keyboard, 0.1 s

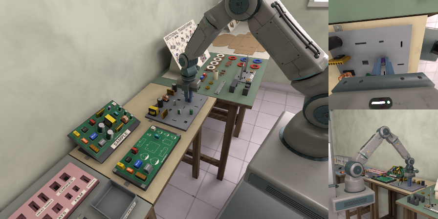R 78 570 780, 0 100 0, 86 0 -51, 11. Base. Camera 1398, -6 63 78, 100 9 0

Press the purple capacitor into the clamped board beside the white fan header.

> r1 x11
